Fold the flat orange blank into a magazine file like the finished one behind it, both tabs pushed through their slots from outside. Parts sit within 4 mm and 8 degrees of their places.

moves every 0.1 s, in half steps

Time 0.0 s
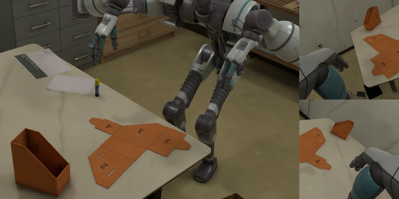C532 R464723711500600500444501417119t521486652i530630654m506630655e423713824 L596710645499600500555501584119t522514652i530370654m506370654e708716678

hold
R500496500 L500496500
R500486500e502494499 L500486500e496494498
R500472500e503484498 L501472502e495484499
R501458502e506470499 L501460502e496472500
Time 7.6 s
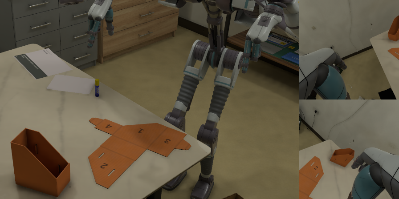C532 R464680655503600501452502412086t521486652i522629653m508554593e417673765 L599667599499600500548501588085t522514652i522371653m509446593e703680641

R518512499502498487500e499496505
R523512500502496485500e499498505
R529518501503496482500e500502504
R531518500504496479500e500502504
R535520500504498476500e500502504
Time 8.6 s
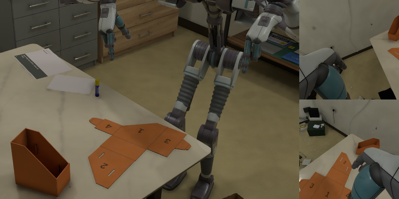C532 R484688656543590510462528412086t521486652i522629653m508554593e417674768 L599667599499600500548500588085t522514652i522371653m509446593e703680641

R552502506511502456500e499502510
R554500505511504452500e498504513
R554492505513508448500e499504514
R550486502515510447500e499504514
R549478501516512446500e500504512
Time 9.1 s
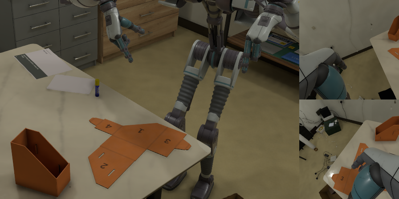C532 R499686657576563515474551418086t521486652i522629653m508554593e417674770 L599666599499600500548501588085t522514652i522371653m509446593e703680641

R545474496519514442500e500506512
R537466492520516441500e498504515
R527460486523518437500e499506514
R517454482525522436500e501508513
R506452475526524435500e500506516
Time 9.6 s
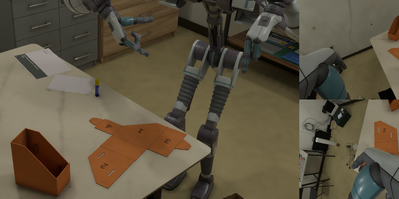C532 R509674654599514510496573432086t521486652i522629653m508554593e417676773 L599667599499600500548501588085t522514652i522371653m509446593e703680641

R495452468531526435500e499504514
R481452460532528434500e499504514
R465456453534530433500e500508516
R449464447538532431500e500508516
R435472443540534431500e500506519
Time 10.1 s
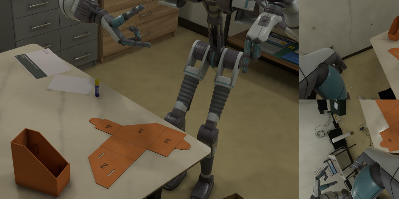C532 R502660642589459481528584453086t521486652i522629653m508554593e417677776 L599667599499600500548501588085t522514652i522371653m509446593e703680641

R421482438542534430500e499502517
R411494437542536430500e500502516
R405508438543536432500e500504516
R404516441544534434500e500504512
R414518447542530435500e500502507
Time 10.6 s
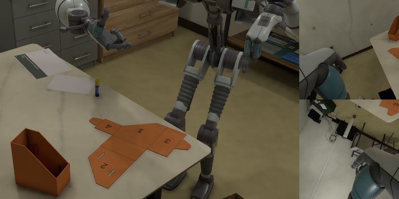C532 R478658625543434439564570469086t521486652i522629653m508554593e416678780 L599667599499600500548501588085t522514652i522371653m509446593e703680641

R426512451539526437500e500500500
R441510456537522441500e500498496
R455514460536520443500e499496491
R464520463534518444500e500496488
R469530467537516445500e500496488
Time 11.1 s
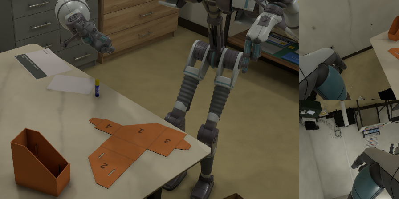C532 R461663613497448415588539473086t521486652i522629653m508554593e416677778 L599667599499600500548501588085t522514652i522371653m509446593e703680641

R474540472538514447500e500496488
R480546475539512448500e500496488
R488552479540510450500e500494488
R496558486543508451500e500494488
R503560493544508453500e500492488
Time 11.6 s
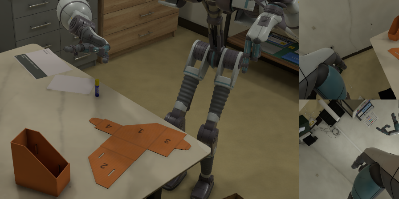C532 R456677606472488405596506471086t521486652i522629653m508554593e416676775 L599667599499600500548501588085t522514652i522371653m509446593e703680641

R508562498542508454500e500494488
R511562503541506456500e499492491
R510562508543504460500e500494493
R501566518547506462500e499492498
R490568527550508463500
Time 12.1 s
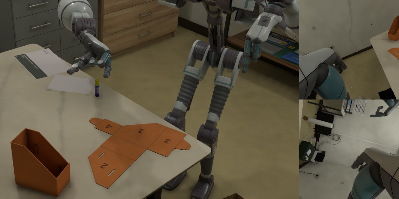C532 R457695608471535411592483463085t521486652i522629653m508554593e416675773 L599667599499600500548501588085t522514652i522371653m509446593e703680641

R479566536551510465500
R475558543551510469500
R476552549549508473500
R479544555545506473500
R486536555542504472500
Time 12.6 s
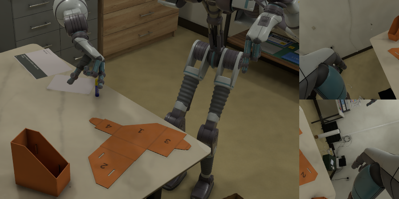C532 R452712621480575437583479448086t521486652i522629653m508554593e416672776 L599667599499600500548501588085t522514652i522371653m509446593e703680641

R491526555540502474500
R497520553538502477500
R500514551534500479500
R502508550530500480500
R502504546527498479500
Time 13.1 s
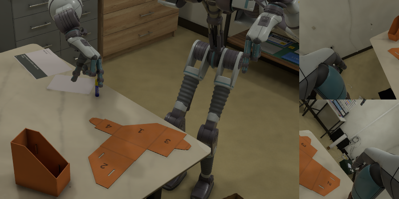C532 R453717636497593464578479441086t521486652i522629653m508554593e416671779 L599667599499600500548501588085t522514652i522371653m509446593e703680641

R502500543524498481500
R506498536521498485500
R505496532520498486500
R505496527516496488500
R503496524513498490500
